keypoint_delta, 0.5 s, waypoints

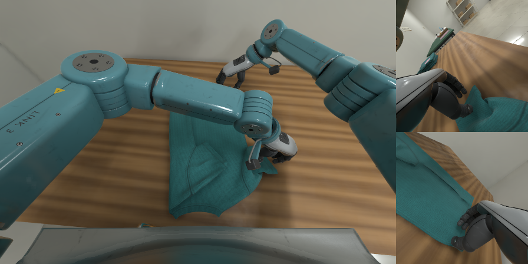R 126 421 472, 0 100 4, -100 0 5, 28, tips 15 25 124, 21 68 125, 4 69 125. L 210 420 167, 0 100 0, -100 0 0, 28, tips 15 -25 125, 21 -68 125, 4 -69 125. Base. Head 0 58. Camera 463, 0 85 53, 100 0 0

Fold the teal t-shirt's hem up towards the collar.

R500524500504501500495501500t500500500i500500500m500500500 L499526497495499499504499499t500501500i500500500m500500500 B500500500
